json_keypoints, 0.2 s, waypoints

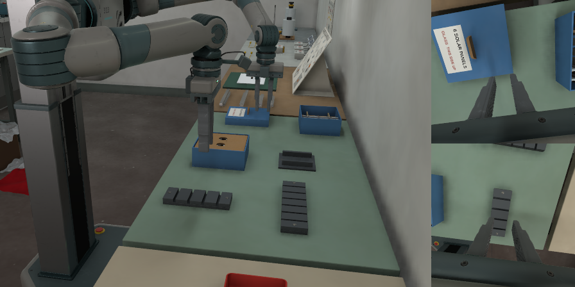R 497 -402 166, 0 0 -100, -1 -100 0, 38. L 603 199 76, 0 0 -100, 100 0 0, 30. Base. Camera 665 -1353 557, -14 92 -38, 99 16 2
{"right": {"points": [497.7, -402.3, 286.4, 497.5, -372.9, 166.5, 497.2, -430.9, 166.3]}, "left": {"points": [602.6, 198.7, 196.0, 627.7, 198.7, 76.0, 577.5, 198.7, 76.0]}, "base": [0.0, 0.0, 0.000]}

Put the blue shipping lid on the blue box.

{"right": {"points": [497.7, -402.3, 286.3, 497.5, -372.8, 166.5, 497.2, -430.8, 166.2]}, "left": {"points": [597.1, 206.1, 195.2, 622.2, 206.1, 75.2, 571.9, 206.0, 75.2]}, "base": [0.0, 0.1, 0.000]}
